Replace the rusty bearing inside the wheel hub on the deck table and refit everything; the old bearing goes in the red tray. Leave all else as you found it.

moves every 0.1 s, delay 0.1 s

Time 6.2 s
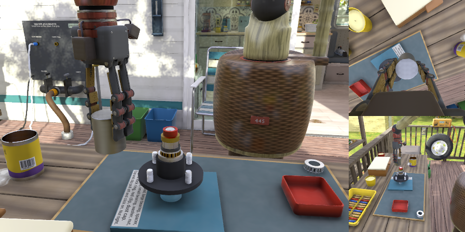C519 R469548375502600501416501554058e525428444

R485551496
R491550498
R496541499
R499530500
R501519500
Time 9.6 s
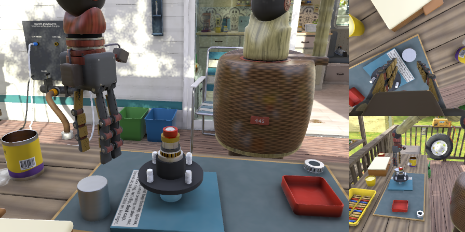C519 R464556374500600500416501554057e522434442

R541462510
R548471511
R551479512
R552491512
R547499511
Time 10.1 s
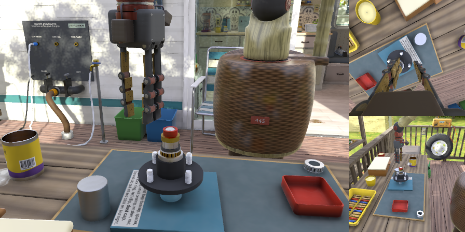C519 R484542379500600500416500554043e537414450

R534506508
R519508505
R507506502
hold
hold
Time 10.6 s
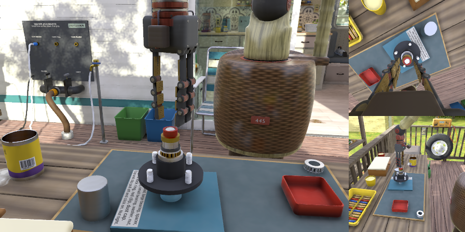C519 R498544382500600501416500554043e544410452

R501498502
hold
hold
R500505500
R500511501
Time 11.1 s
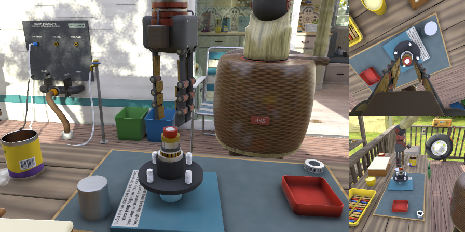C519 R498544382501600500416500554043e544410452

R500515501
R500513501
R501507501
hold
R501498501
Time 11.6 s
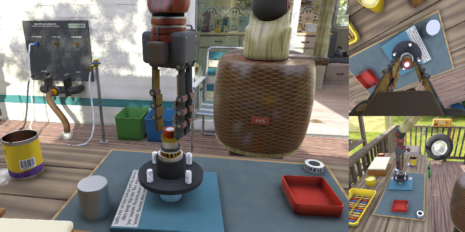C519 R498551382501600501416500554043e542413450

R501498501500500500475
hold
hold
hold
hold
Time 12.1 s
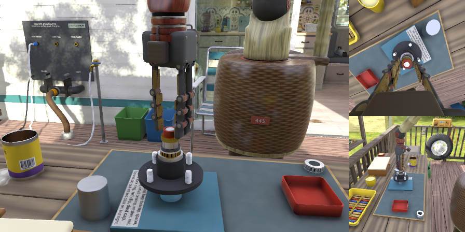C519 R498551382501600501416500554043e542413450

hold
hold
hold
hold
hold
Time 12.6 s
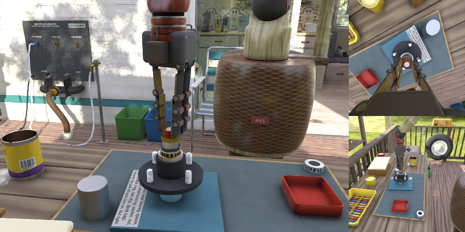C519 R498551382501600501416500554028e542413450

hold
hold
R501494501
R501490501
R501485501
R501480501
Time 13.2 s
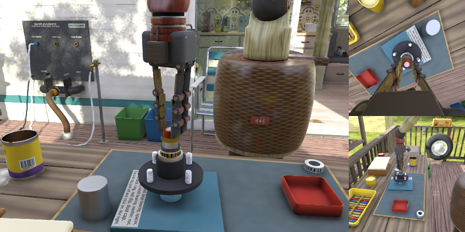C519 R498551382501600501416500554028e542413450

R501477501
R503488501
R510487495
R520484490
R536491484
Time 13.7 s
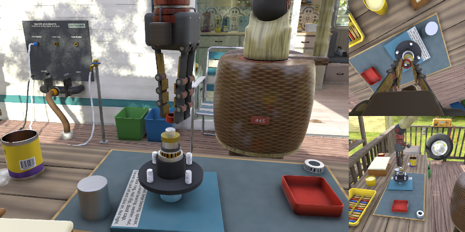C519 R500542381501600500416501554028e544409452

R547503480
R551517478
R547526479
R542535482
R536539483
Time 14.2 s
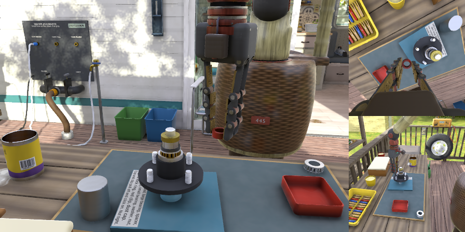C519 R524549371500600501416499554028e554411446

R530546487
R525550490
R518553493
R512553495
R506545498
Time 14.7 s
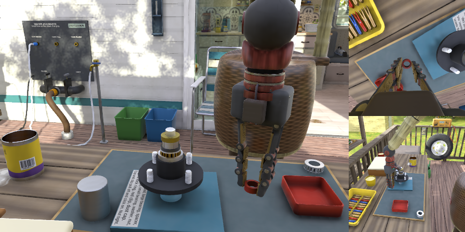C519 R537574364500600502416499554028e558425432

R502535500
R500522501
R499514502
R499509501
R499508501
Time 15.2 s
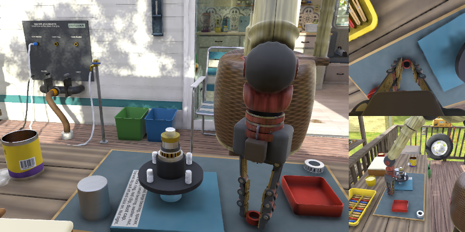C519 R539589364501600501416500554028e557436426

R499504501
hold
R500501502
hold
R500501502500500500512
R500499502
R500498502
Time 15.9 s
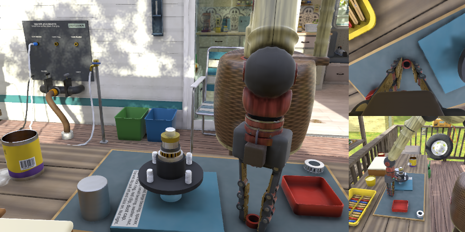C519 R539591364501600501416500554028e557438425

hold
hold
R499497501
hold
hold
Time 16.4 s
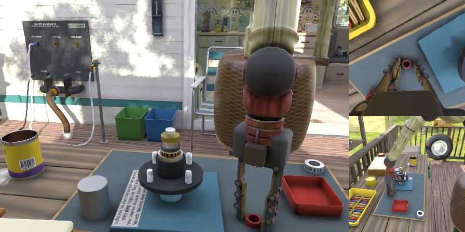C519 R539591364501600501416500554040e557437425

hold
hold
hold
R499499501
R498499501
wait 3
R500494502
R500487502499501500511
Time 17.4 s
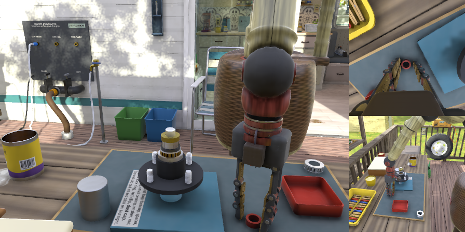C519 R538591364501600501416500554040e557437425

R499473502499505500500
R497460503500509500500
R492450504500514500500
R487446506500517499500
R481446509501518499500
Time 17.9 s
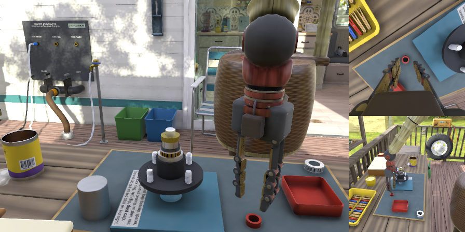C519 R537576365500600500423500564044e558427431

R476449512501519500500
R470453515501519500500
R466457517501519500500
R461464520501518500500
R457470521500518500500
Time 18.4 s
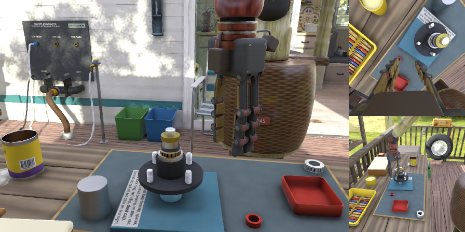C519 R524551371501600500449500586051e555412444

R453479523500518500500
R453489523501518500500
R462502519501518500500
R474513513501518500500
R488521507501516501500
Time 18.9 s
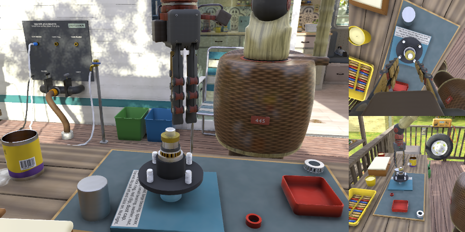C519 R501542381502600500479500598051e545409452

R497522503500513501500
R501518501500507501500
R502512501
R501504501
R501501501
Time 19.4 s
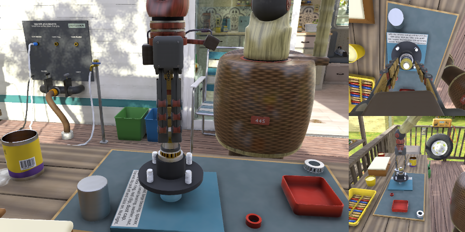C519 R498553383501600501498499600051e541415449

hold
R501498501500500500481
R501498501
hold
hold
hold
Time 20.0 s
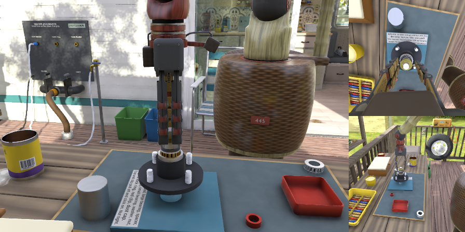C519 R498553383501600501498499600050e541415449

hold
hold
hold
hold
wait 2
R501493501500504500500
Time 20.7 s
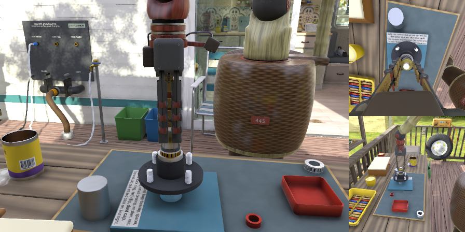C519 R498553383501600501498499600036e541415449

R501487501500508500500
R501477501499511500500
R499471502499512500500
R491469504500513500500
R481473507501513500500
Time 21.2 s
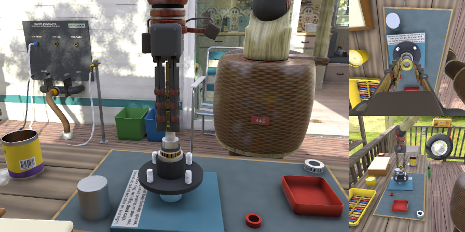C519 R497546383501600500512500599036e543411452

R467479510501513500500
R456487514500513500500
R451501516500514500500
R452513516500514501500
R459526513500514501500
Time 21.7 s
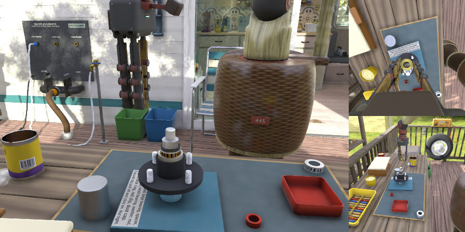C519 R479538388502600500536499593036e535411456

R466534511500513501500
R474542509500513501500
R480547507500513501500
R487550506500513501500
R491551504500513501500
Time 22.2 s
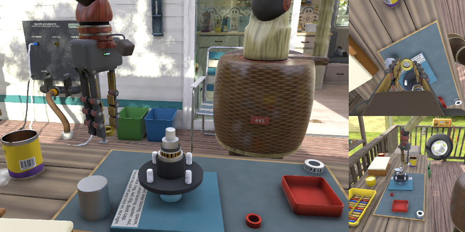C519 R462557393502600501557498582036e521425452

R495551503499513501500
R497549502499513501500
R499541501500512501500
R501530500500509501500
R502520500499505501500
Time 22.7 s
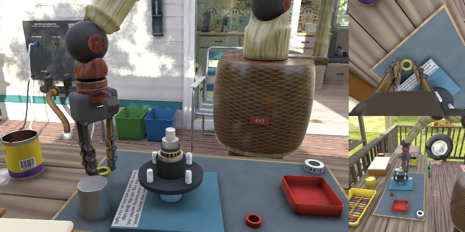C519 R458583394502600501575498566036e513442447

R502513500
R502509501
R502507501
R501504500
hold
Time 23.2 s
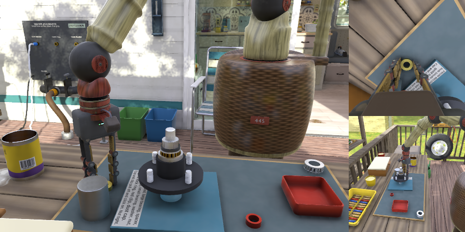C519 R458591394501600500578499563036e512447446

hold
R501500501500500501512
R501498501
R501498501500500500500
hold
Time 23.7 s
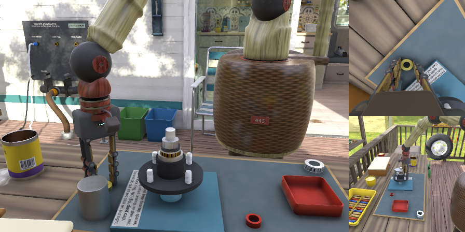C519 R458591394501600500578499563036e512447446

hold
R502497501
hold
hold
hold
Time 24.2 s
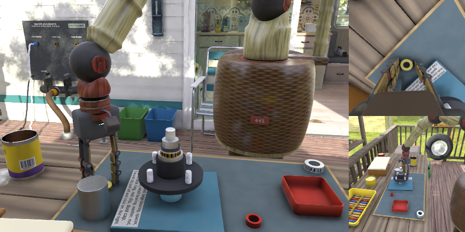C519 R458591394501600500578499563048e512447446

hold
hold
R502498500
R503498500
hold
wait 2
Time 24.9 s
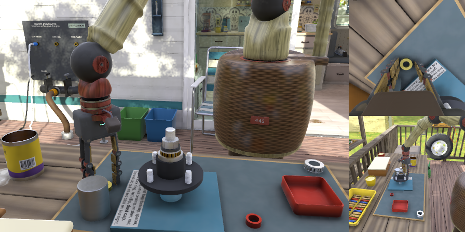C519 R459591394501600500578499563048e512447446

R501494501
R501488501500501500500
R501477500500505500500
R502466500500510501500
R504457500500514501500
R508452499500517500500
